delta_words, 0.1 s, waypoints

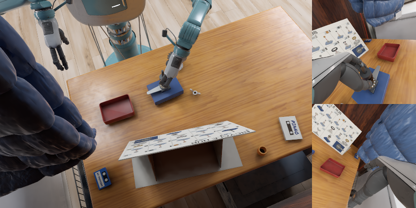R -410 690 586, 0 100 0, 10 0 -100, 96, tips 15 -12 123, 21 106 124, 4 106 125. L -59 882 578, -38 92 8, 22 0 98, 26, tips 14 -24 124, 24 -65 126, 6 -65 125. Base. Camera 988, -9 88 46, 99 11 0

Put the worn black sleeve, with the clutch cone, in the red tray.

R right 0 L right 1 up 35 near 1 ccw 1 tipleft 1 close 14t502485496i498511497m500506497 B500500500
